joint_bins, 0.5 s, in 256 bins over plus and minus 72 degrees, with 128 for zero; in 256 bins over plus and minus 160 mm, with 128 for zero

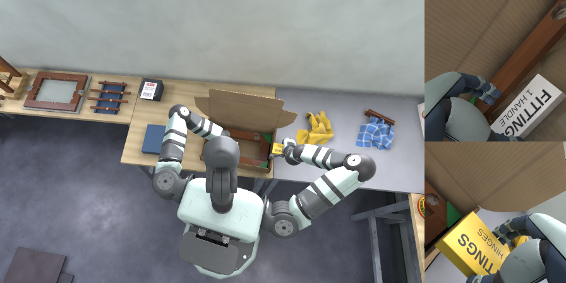R joints 130 38 29 133 34 33 -18, 440 -197 186, 0 2 -100, 100 8 0, 50, tips 13 8 104, 20 70 105, 5 70 105, -8 36 47. L joints 91 17 52 110 57 48 7, 455 98 56, 1 0 -100, -100 -10 -1, 56, tips 13 -5 105, 20 -73 105, 5 -73 105, -8 -33 56. Torso joints 778. Base. Camera -83 -48 1397, 36 15 -92, 29 -95 -4

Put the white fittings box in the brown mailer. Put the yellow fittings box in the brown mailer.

129 128 128 128 128 127 128 111 128 128 128 128 128 128 128 128 128 128 128 128 148 133 139 147 149 113 144 178 128 128 128 128 128 128 128 128 128 128 128 128 126 128 128 128
